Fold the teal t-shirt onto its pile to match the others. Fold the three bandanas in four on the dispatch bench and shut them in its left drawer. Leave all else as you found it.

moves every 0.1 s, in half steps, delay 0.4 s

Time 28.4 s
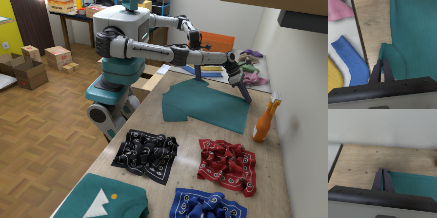C536 R629649489559576472457500410005e523587474 L567650543527595487457500410010e538588626

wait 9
L500510500
hold
L500508500
hold
hold
R497510499505500502500 L498490494503500501500
R497504497508500499500 L496472489504500501500
R496498495510500499500 L494460483506500498500
R495492493508500497500 L491458482506500498500
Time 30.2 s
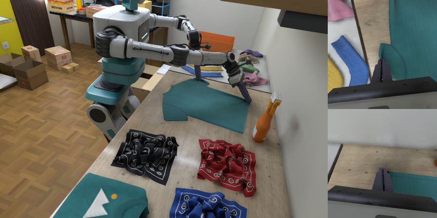C536 R629649489559576471457500410004e523587475 L567650543528595487457500410003e537588626

R497488492508500497500 L490458478506500498500
R497488492508500497500 L489460474506500498500
R497488491509500497500 L488462470505500496500
R497488491507500495500 L486466471505500496500
R496488489508500497500 L484468467506500498500
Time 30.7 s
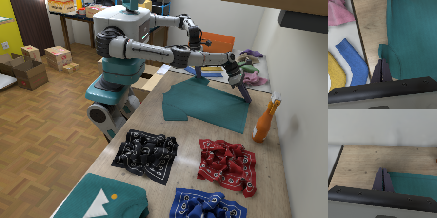C536 R628648488560576476457505410003e523586467 L565643540528595491457504410003e540584621

R494490489508500497500 L484470465506500498500
R493492487508500497500 L482474462506500498500
R493492487507500495500 L482478462505500496500
R493492487509500495500 L482482460505500496500e506472449
R494492489509500497500 L479484459506502498500e502464446
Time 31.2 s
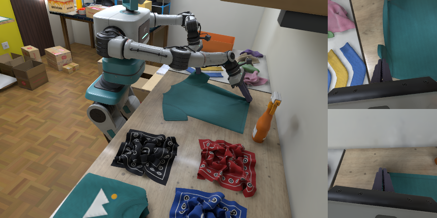C536 R627645486562576481457513411003e523584458 L562632532531595496457510410003e544578609

R495494487508500497500 L478488457504502499500e499460448
R495496487508500497500 L481492458504500499500e497470450
R493500486508500497500 L481496458506500498500
R493498486507500495500 L478500457506500498500
R495500487507500495500 L478506457503500497500e492482446
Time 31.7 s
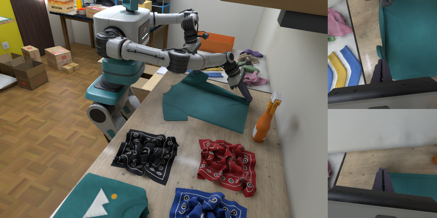C536 R626642482565575487457521412003e520583449 L557626521533594500457515411003e546571595

R495502487508500497500 L481510458503500497500e487474445
R493502487508500497500 L482512460505500496500e487484445
R493504487508500497500 L480516462506500498500e488498447
R494506489508500497500 L483520464504502499500e488502453
R495506491509500495500 L483524464503502497500e487510451
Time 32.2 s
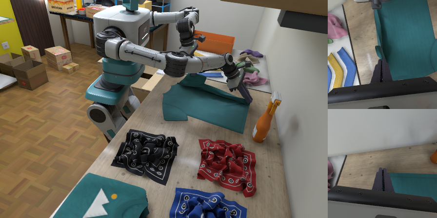C536 R624642479567573491458529414003e518584441 L551626509535594505458520412003e545565579

R496506489509500495500 L484526465505500496500e485512452
R496506489508500497500 L485530469506500498500
R495508491508500497500 L486534471504500499500
R495510493507500495500 L487536475503500497500
R495512493507500495500 L488536479505500496500
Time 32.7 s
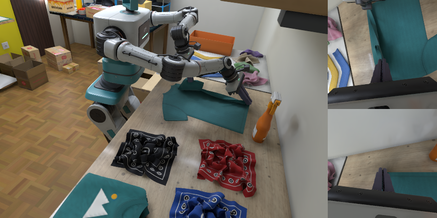C536 R622643476570572497459536416003e514585435 L546631499537592509458525413003e541564565

R497512492508500497500 L491538480506500498500
R498510494508500497500 L492540484506500498500
R499510496508500497500 L493538487
R499508498 L495524493501502497500
hold
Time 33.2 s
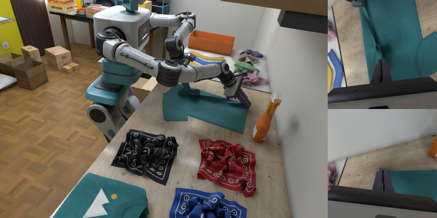C536 R621645473572569501460543419003e511588430 L542640492540591514459531414003e537569554

L500500500500500500500
L500500500
hold
hold
R500498500499500498524 L500500500500500500525
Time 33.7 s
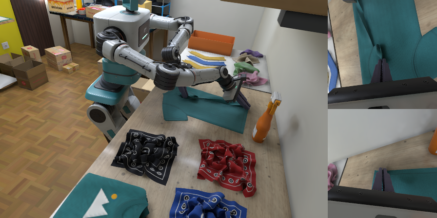C536 R621647472573568505461548421003e510590428 L541647489541590516459534415003e535573548

hold
hold
R500502500
hold
hold
R497506499501500502500
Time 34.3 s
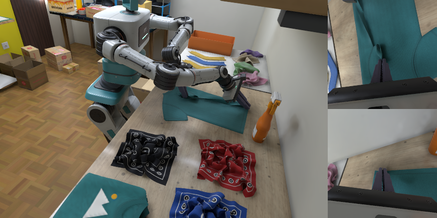C536 R621647472574567504461548421003e510590427 L541647489541590516459534415003e535573548

hold
hold
hold
hold
R499506498
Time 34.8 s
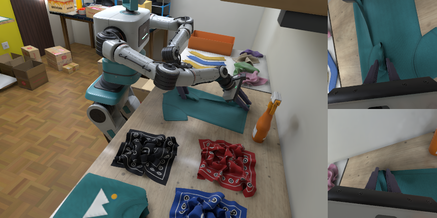C536 R621646472574567505462548421027e509590427 L541647489541590516459534415028e535573548

R499506498497500503500 L499500498499500503500
R499506498495500504500 L499502498497500503500
R499506496495500504500 L499502498496500501500
R497506497493500505500 L499500498494500502500
R496506495491500505500 L499500498495500504500
R497506497491500505500 L499500498493500505500
R497504497489500506500 L499500496492500503500
R497504497487500507500 L499500496491500503500
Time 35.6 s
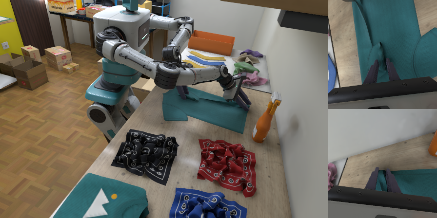C536 R621647472573568503461545420027e510589428 L541647488540590515459532415028e535573549

R499504496487500507500 L499502496491500505500
R499502496487500507500 L499500496491500505500
R497502497487500507500 L498500494491500505500
R497500497487500507500 L499500496491500505500
R497500497487500507500 L499500496489498506500
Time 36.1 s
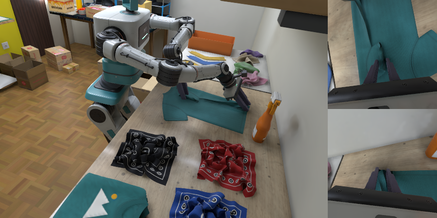C536 R620647472570572497460536416027e512587431 L540647488537593508458525413028e538574553

R499500496487500507500 L498500494489500504500
R499500498489500506500 L499502496491500503500e508498516
R497498499487500505500 L497502497491500505500
R497500497487500505500 L499500496491500505500
R497502497487500507500 L499500496491500505500
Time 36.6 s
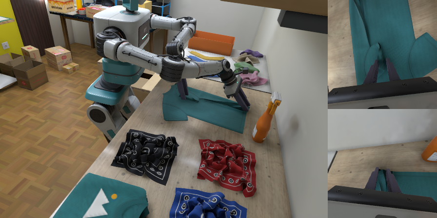C536 R619647471565575488458523412027e515585435 L540647486532595500458515411028e540575558

R498498494487500507500 L498500494491500505500
R497498499487500507500 L494500489492500503500
R496498495487500507500 L492500484494500502500
R493500487491500503500 L490500478
R490500476494500502500 L487500475
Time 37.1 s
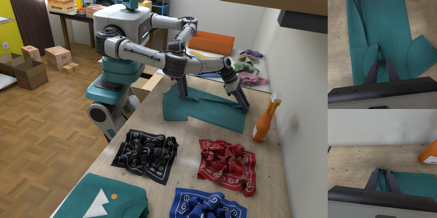C536 R619647470561576480457510410027e517583440 L540647485528596492457505410028e542576563

R485500469 L486500471
R482500466 L486498473
R483500464 L489492481
R484498465 L492484488
R483486476 L496476495
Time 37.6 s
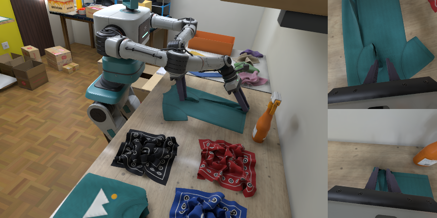C536 R617647467558577472457500410027e518581442 L537647481526596488457500410028e541577561

R483474489 L496472499
R482468496 L496470501
R480468497 L496470501
R483466500 L496470501
R483464500 L496470501
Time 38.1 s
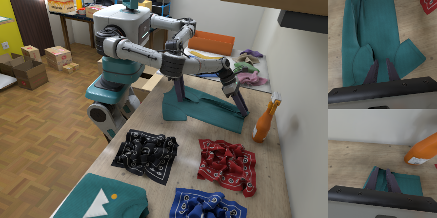C536 R612646458558577472457500410027e514580433 L535644476526596488457500410028e539576556

R483466500 L498472501e498482501
R484470497 L496474501e496478501
R487474498 L498478501
R489476500 L498480501
R491480499 L498482501
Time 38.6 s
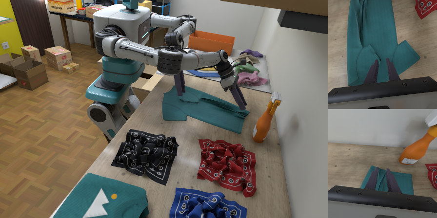C536 R607637458558577472457500410027e511575429 L533636476526596488457500410028e539572556

R491484499 L498486501
R494488500 L498490501
R496492501 L501492502
R498496501
hold
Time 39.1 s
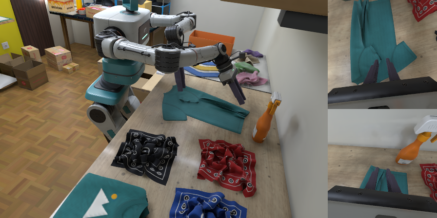C536 R604629457558577472457500410027e509572426 L533629477526596488457500410028e538568556

hold
R509506507500500500479
R521516518
R531524527 L500500500
R537530534
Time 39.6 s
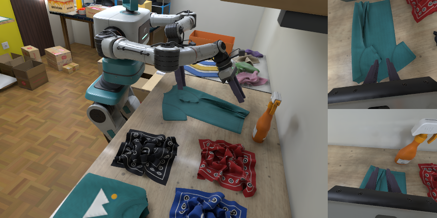C536 R603628457558577472457500410027e508571425 L533628477526596488457500410028e538567556

R542532536
R539534533499500498500
R525542523
R512550509
R504546501
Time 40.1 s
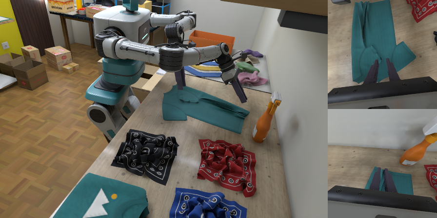C536 R609632462558577472457500410003e513574433 L533628477526596488457500410028e538567556

R499536498
R499520498
hold
hold
hold
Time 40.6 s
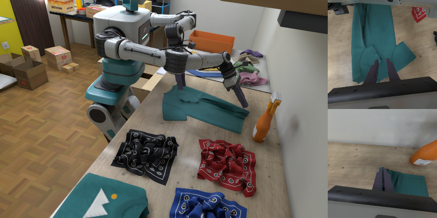C536 R615644467558577472457500410003e518580441 L533628477526596488457500410028e538567556

R500500500
R500502500
R500504500
R500506500
R500506500
R500504500
R500502500
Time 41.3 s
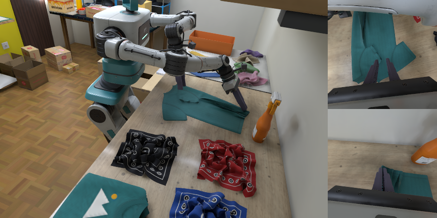C536 R615647467558576472457500410003e517581440 L533628477526596488457500410028e538567556

R500502500
hold
hold
hold
hold
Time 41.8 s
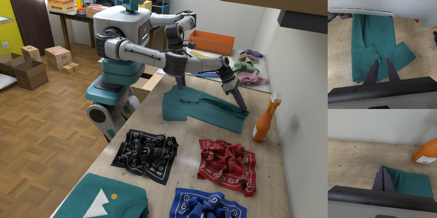C536 R615648467558576472457500410003e517582440 L533628477526596488457500410028e538567556

R500502500
R501504504
R503506509
R505506515
R507506521
R511508526
R512508530
R511508532
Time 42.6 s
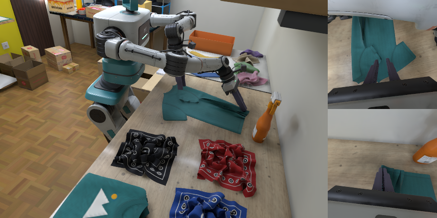C536 R615649468558576472457500410003e518582441 L533628477526596488457500410028e538567556

R512508534
R511508532
R506510523e507490525
R502510512e507474519
Re503464516 Le500498500
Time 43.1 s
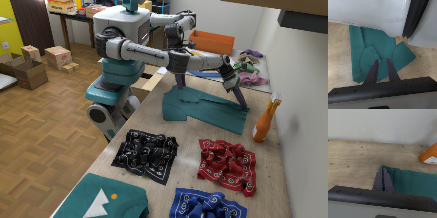C536 R618649475558576472457500410003e520583448 L533628477526596488457500410028e538567556

Re504462518
R499510504e502468516
R500510506e503476520
Re500476519
R500510506
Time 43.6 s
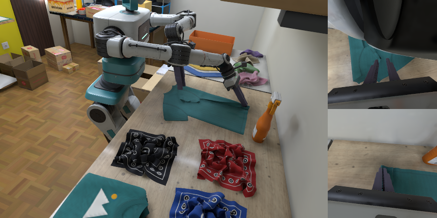C536 R620649479559576471457499410003e522578455 L533628477526596488457500410028e538567556

R500508506
hold
hold
hold
R498494501503500503500e498486501 L505494513
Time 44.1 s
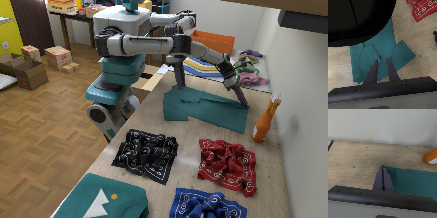C536 R620649480559576471457499410003e522571459 L533628477526596488457500410028e538567556

R496478499e495478493 L508488529
R494462494e492472484 L510484541
R492454488 L511484543
R493456486 L509484539
R493466487 L509486533500500500500
R495482491 L507492519
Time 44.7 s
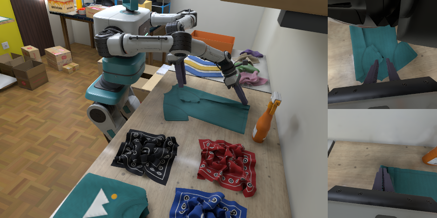C536 R619646480558577473457500410003e522569459 L534626481527596488457500410028e540566559

R499494496 L503498508
hold
R500500500
hold
R503506501
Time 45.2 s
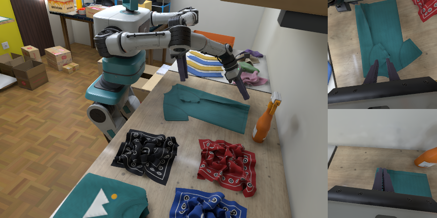C536 R618637477558577473457500410003e520562455 L536623489527596487457500410028e543565568

R507510502
R511518502
R514524504
R509530501
R502532493
R495522479
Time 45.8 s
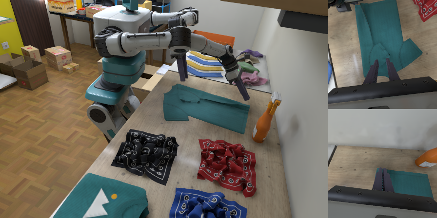C536 R619638477558577473457500410003e520563455 L536623489526596487457500410028e543565568

R487512469
R482502462
R480500460
R480500462
R482498466
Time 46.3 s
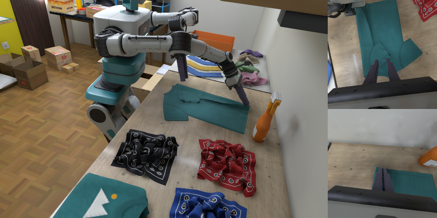C536 R619645474558577472457500410003e521568456 L536623489526596487457500410028e543565568

R479486471
R476474479500500500500
R473470484
R473470484
R475470483
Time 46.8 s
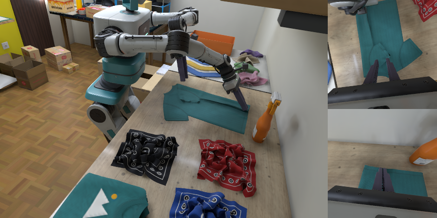C536 R614645464558577473457500410003e518564446 L536623489526596487457500410028e543565568

R476472485
R478474486
R481480488
R487484492
R490490495
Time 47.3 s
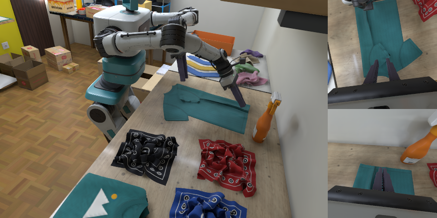C536 R607637460558577473457500410003e512557438 L536623489526596487457500410028e543565568

R495494498
hold
hold
B500500499
B500500491
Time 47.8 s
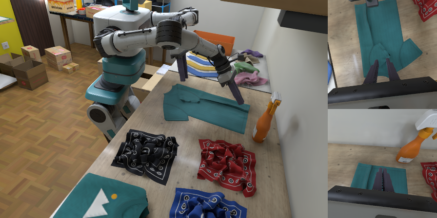C536 R603632457558577473457500410003e509553433 L536623489526596487457500410028e543565568

B500500477
R499500496 L499500498 B500500461
L499500496 B500500448
B500500438
R499500498 B500500433
B500500432
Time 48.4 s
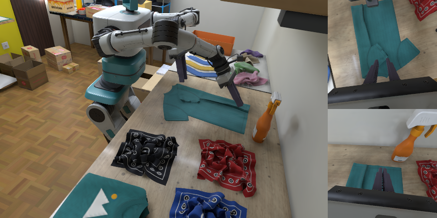C536 R598632447556577469451500413003e502553429 L533623483526596486451500413028e545565562

B500500436
B500500443
B500500455
R501500502 B500500470
R501500504 L501500502 B500500486
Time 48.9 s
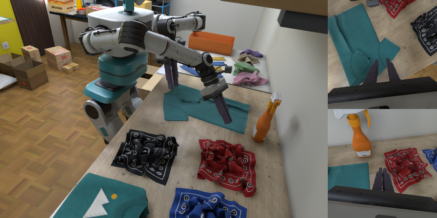C536 R575632415548577457433500426003e480553420 L520623465522596481433500426028e548565542

R504500505
hold
hold
L500500500
hold
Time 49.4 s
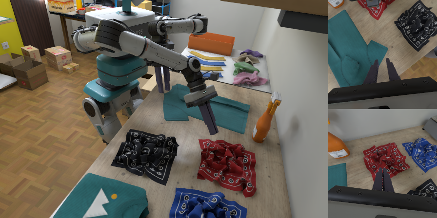C536 R559632400542577452425500434003e463553416 L511623456519596478424500435028e549565526

hold
R492498501501498502525 L513500506499498498500
R484496502503496503500 L526498514499496498500
R475492502504494505500 L541496521497492499500
R469488502506492504500 L552496526497490497500
R458486502506490506500 L567496534496488495500
R448486503508488510500 L578496542496486495500
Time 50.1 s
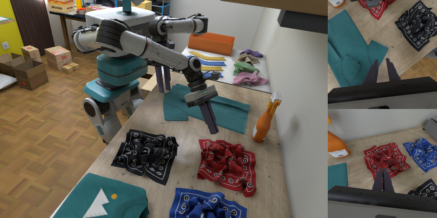C536 R559632401542577452425500434003e463553416 L512623457520595478425500434028e549565527

R444484505508486510500 L589496547495484493500
R443484505510486511500 L596496549495482493500e533496577
R442486510510486511500 L596494551495482493500
R445488517510486511500 L596494551495482493500
R451498530508486512500 L596496543495482493500
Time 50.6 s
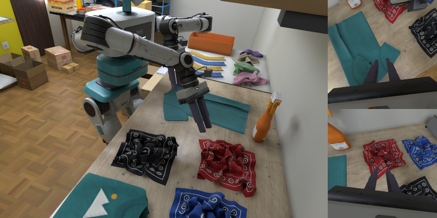C536 R549629402541582460431500428028e453550411 L528622465525594477432500427028e558566540

R457504541506488511500 L592500527495484493500
R460510548506488511500e485492501 L585508489495488491500
R461512552507488513500e490490501 L578516449493492487500
R464514553508488512500e492494501 L572520426493496487500
R464514553508488510500 L571522418493496487500
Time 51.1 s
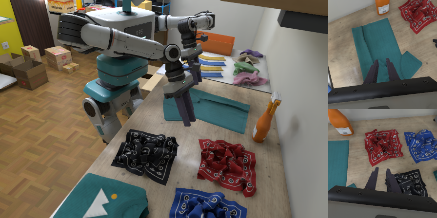C536 R534626406538589473441500419028e438549407 L554621479535591477445500417028e565567561

R464512553506488511500 L571522418493494487500
R468514554506490511500 L569522419493496487500e482514436
R480522552505492509500 L569522419493496486500e478510438
R490530550 L570522416491496486500
R500536549503498501500 L568524415492496488500
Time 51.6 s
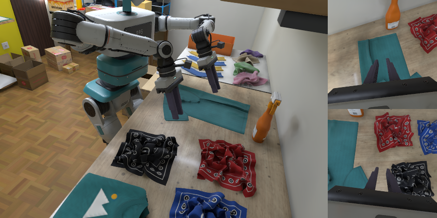C536 R524629420531593482451500413028e434547406 L576625466544586475451500413028e565570556

R506540547 L559528416493496487500
R509540539 L537538419495498491500
R507540532 L517548426
R503538520 L504550444
R501534510 L498548463
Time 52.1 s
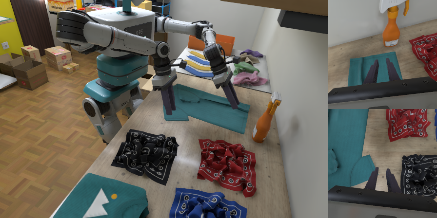C536 R519635434527595487457500410028e439548407 L595631445555579473456500410028e558575538

R501526504e514506504 L497542480
R501520502 L499534492
L499518496
R500502500
hold
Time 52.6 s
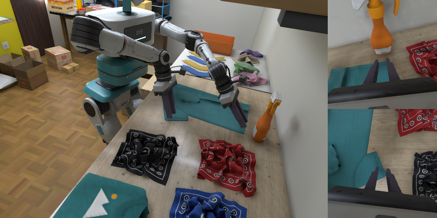C536 R521647441527596487457500410028e448551409 L601644429558577473457500410028e543586519

hold
hold
R500504500 L501502502
R500506500 L501504502
R498508501 L503504501
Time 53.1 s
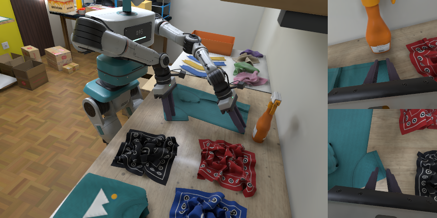C536 R521648441527596487457500410028e449551409 L601648428558577472457500410028e543587519

R498506501 L503502501
R498506501 L500504500
R498508501
R498508501
R498510501 L502504499
R498508501
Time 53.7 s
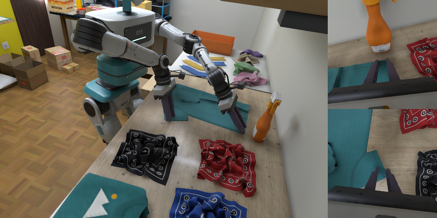C536 R521650441527595487457500410028e449552409 L601648428558577472457500410028e543588519

L499504498
R498508501501500502500
hold
hold
R498508501501500502491 L502506499500500500491
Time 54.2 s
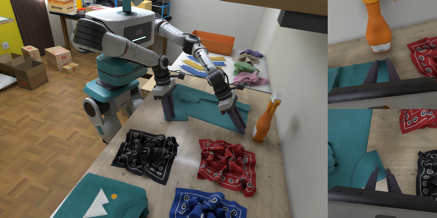C536 R521650441527595487457500410028e449552409 L601649428558576472457500410028e543588519

R498506501
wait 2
R499506498500500500491 L499506498501500502491
hold
R497506499501500502495 L499508498501500502496
hold
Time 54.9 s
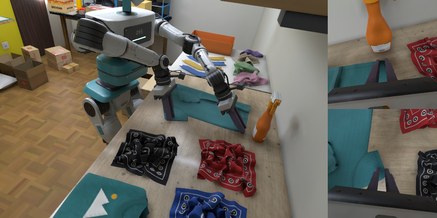C536 R520650442527595487457500410019e450552409 L601649428559576472457500410019e543588519

R500506500501500502497 L498508501500500500497
R500508500
hold
L499508498
hold
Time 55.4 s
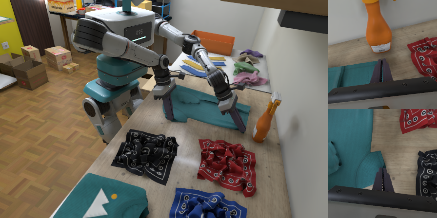C536 R520650442527596487457500410002e450552409 L601649428558576473457500410003e542588518

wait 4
L500510500
hold
L500508500
hold
hold
hold
